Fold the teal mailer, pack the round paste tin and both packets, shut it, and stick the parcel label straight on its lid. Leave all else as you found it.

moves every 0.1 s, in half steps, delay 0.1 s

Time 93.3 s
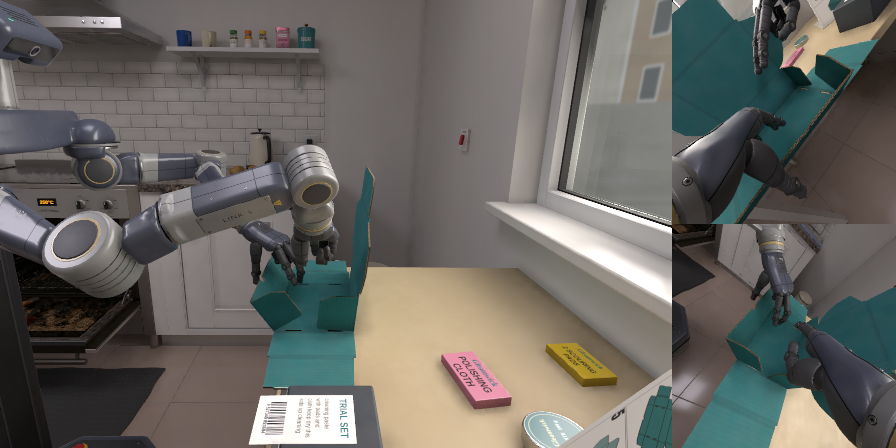C515 R488573416500600500500500600050t528583587i527643597m504653602r491538558l479538554e422545373 L468593463519598492411521541096t515510624i524398626m506396625r490460566l479461560e406538552

L523550500
L513538500
L502522501
hold
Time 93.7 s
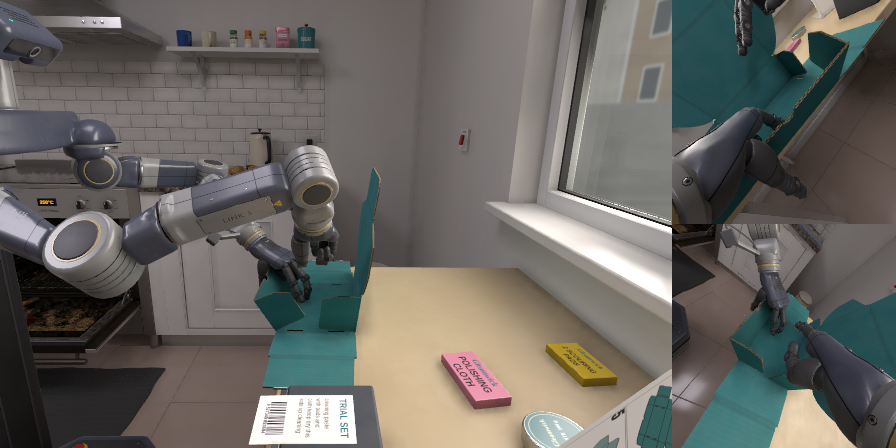C515 R488573416500600500500500600050t528583587i527643597m504653602r491538558l479538554e422546373 L471602463519598491411521541096t515510624i524398626m506396625r490460566l479461560e406546550

hold
L500508500i500498499
Li500497499
hold
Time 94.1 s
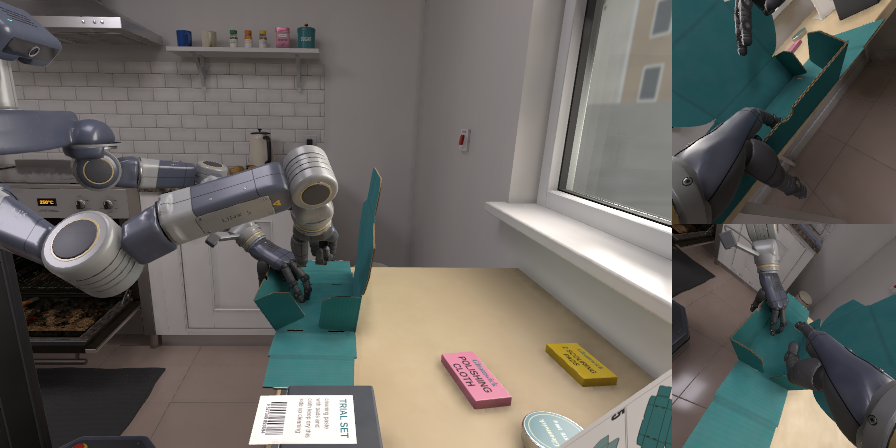C515 R488573416500600500500500600050t528583588i527643597m504653602r491538558l479538554e422546374 L471602463521597491412523541096t515510624i524398626m506395625r490460566l479461560e406547550

hold
R499498497 Lm501501501
Li499500500
Li500501500
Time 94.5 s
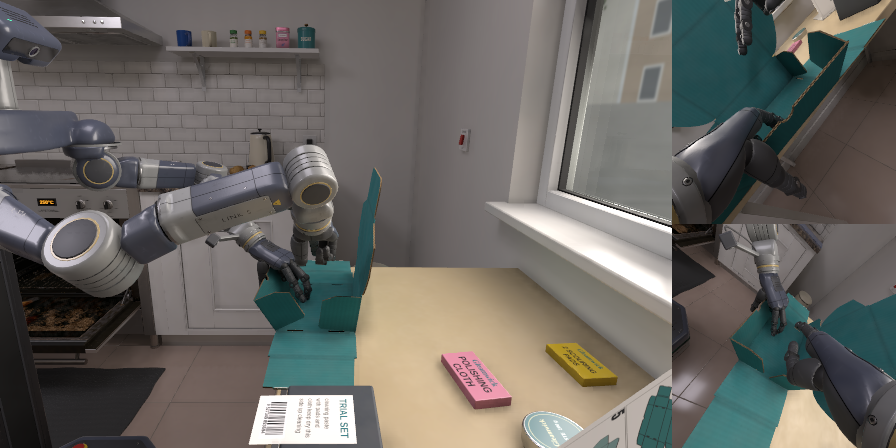C515 R488573416500600500500500600050t528583587i527643597m504653602r491538558l479538554e422545374 L471602463521597491412523541096t515510624i524395625m506395625r490460566l479461560e406547550

hold
Lm500501502
hold
Rt500497506i499499501
Rt498476527i498496504m500496503r499499506l500499503
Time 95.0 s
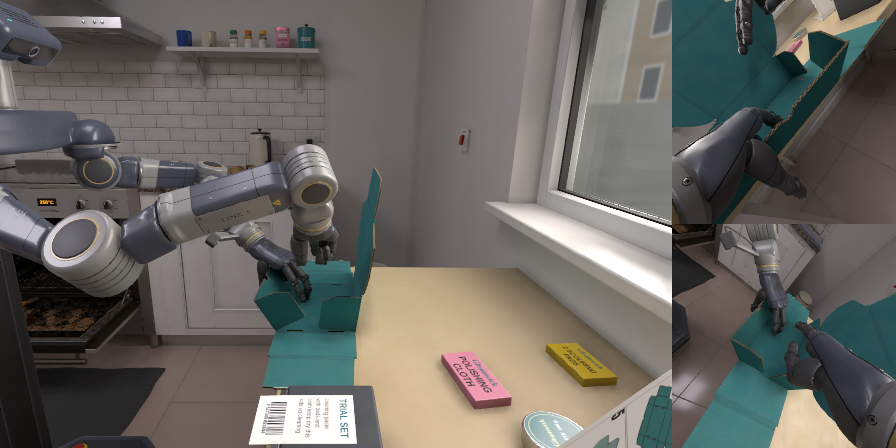C515 R488573416500600500500500600050t528583587i527643597m504653602r491538558l479538554e422545373 L471602463521597491412523541096t515510624i524396625m507396625r490460566l479461560e406547550

Rt492430538i496491507m500492504r498510538l501498520
Rt489399519i495489508m500482506r495549556l497522547
Rt492411496i496491506m500483503r495588538l492568540
Rt496446482r498583506l489587506
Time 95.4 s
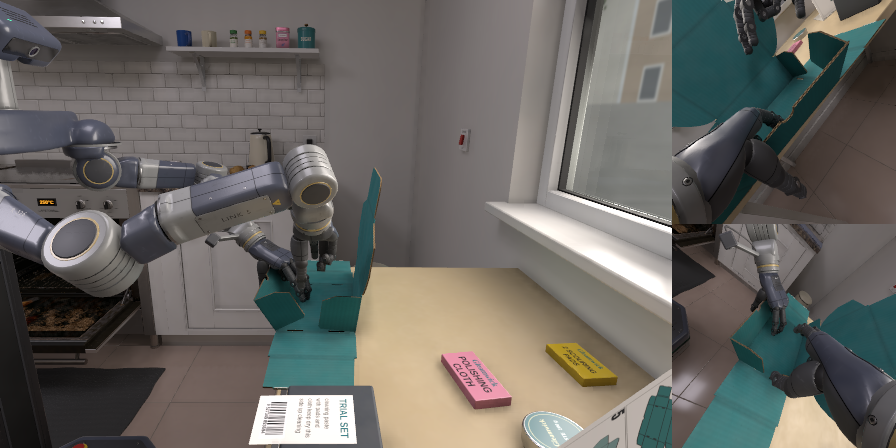C515 R488573416500600500500500600096t520502626i522633605m504638609r487564610l478545592e422545374 L471602463521597491412523541096t515510624i524396625m507396626r490460566l479461560e406547550

Rt496477485m500495499r502547488l494560486
Rt497491492r502515492l499522485
Rl500507492 Lt500497501i500502501m500501500
L500508500504502508500t500487501i500513501m500509500
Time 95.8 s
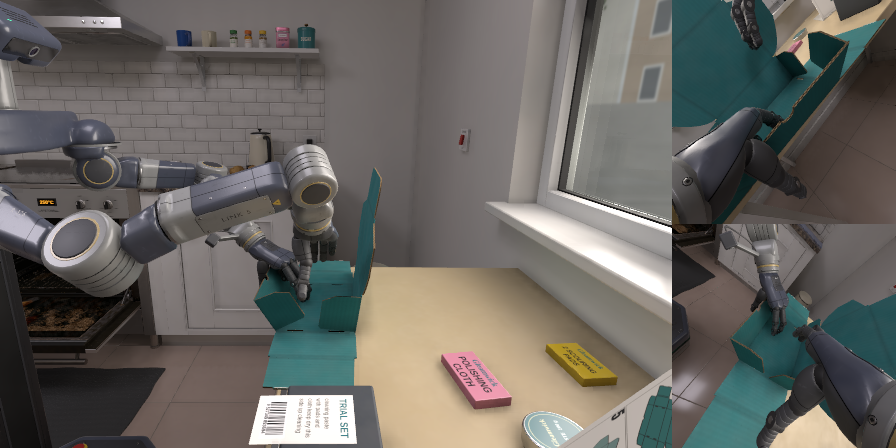C515 R488573416500600500500500600096t516465608i521630607m505630608r487630605l470621589e422545374 L471602463521597491412523541096t515510624i524396625m507396626r490460566l479461560e406547550

Rl499504495 L503506499505504510500t500486501i500514501m500511500e515470489
Rl499502497 L504504500506504513500m500513501
L503504499506502513500t500507499i500512500m500513500
L501504498506500513500i500512500m500513500
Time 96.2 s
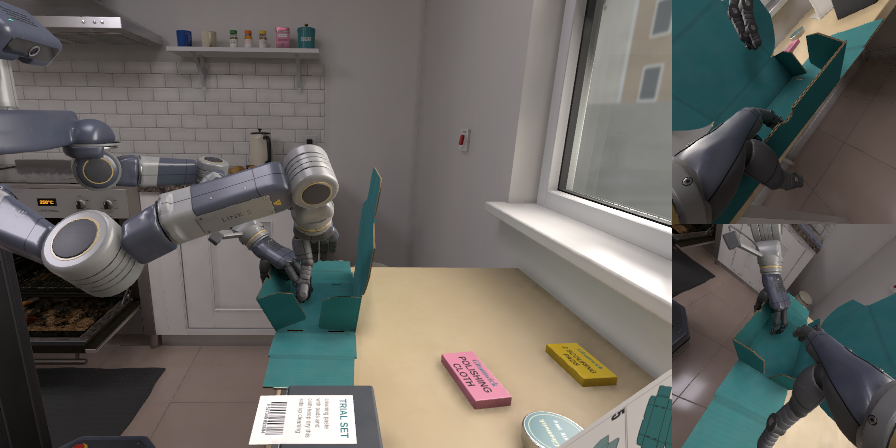C515 R488573416500600500500500600096t515464606i521630607m505630608r487631605l470623586e422545373 L473601462517598492412519543078t515497625i524406625m506401625r490460566l479461560e408542548

L501504498506498513500i500513500m500513500
L500506500506500513500i500512500m500513501
L500506500506500513500i499506500m500513500
R503516510 L500506500506500513500i499506500
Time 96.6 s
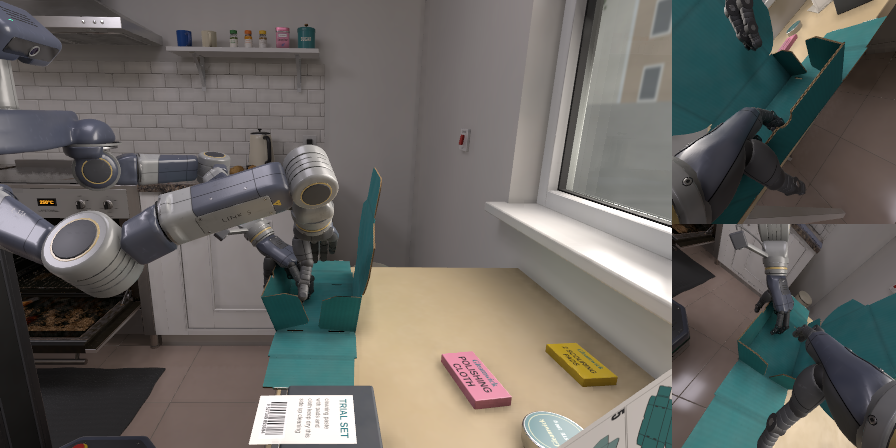C515 R488573416500600500500500600096t515464606i521630607m505630608r487631605l470623586e422545373 L474600462511599495411513544080t515506624i524414625m506409625r490460566l479461560e410538545

R509540521 L500506500506500513500i499506500m500511500
R512556524 L500506500506498513500t500490501i499505500m500502500r500500499
R509560521 L502506501506498513500r500500498l500500499
R505562515500502500500 L503508499506500513500t500490501i500505500m500501500l500500498
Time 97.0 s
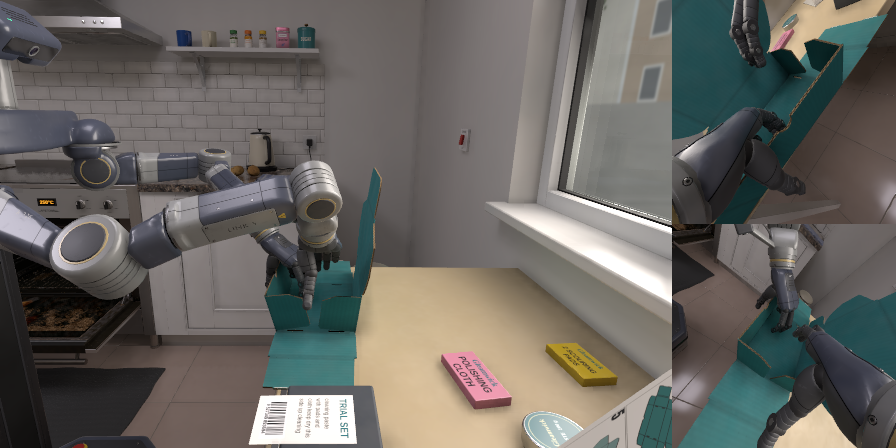C515 R491582420500600500500500600096t515464606i521630607m505630608r487631605l470623586e422549377 L475599461505600498410506544071t515502625i524417625m506415624r490460566l479461560e412536542

R501562509e494524504 L503506499508500514500t500494500i500505500m500502500r500500498
R497564503 L504508500508500514500t500495500i500505500m500502500
R496562500500502500500 L504508500507500511500i499505500m500503500
R496544500 L503508499507500511500t500496500i499505501m500503501
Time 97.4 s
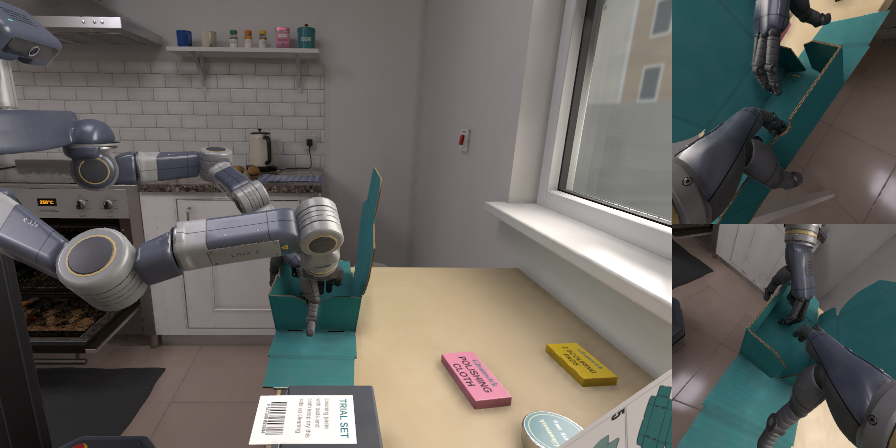C515 R491596421500600500501500600096t515464606i521630607m505630608r487631605l470623586e421555378 L477599460499600501410498544059t515493625i524421625m506419624r490460564l478461558e414535539

L503508499507498511500t501496500i499505501m500503501r500499499l500500499
L499508502505498510500t501496499i500505500m500503500
L497510503t500495500i500505500m500503500
Lt500495500i500506500m500505500
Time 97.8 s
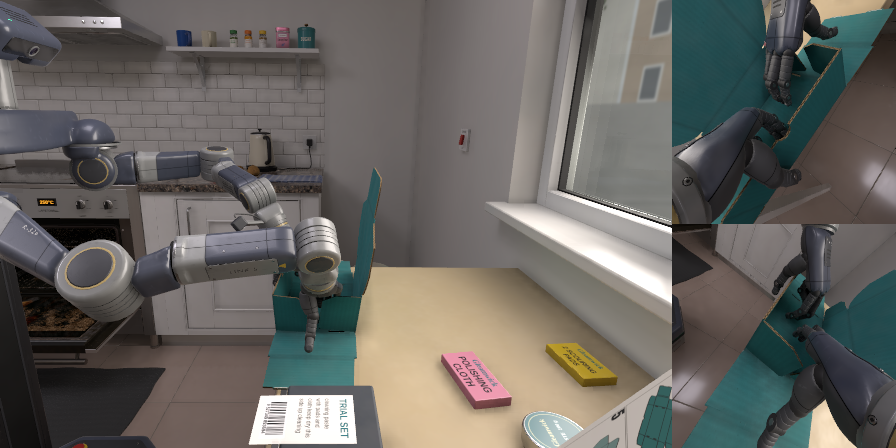C515 R491600421500600500501500600096t515464606i521630607m505630608r487631605l470623586e420557378 L478598460494600502410493543050t516489624i524425625m506422625r490459563l478461557e416535537

Lt500495500i500507500m500505500
Lt500495500i500508500m500504500
Lt500495499i499509499m500504500r500500499l501499499
Lt500495499i499510499m500504500r500500498l501499498
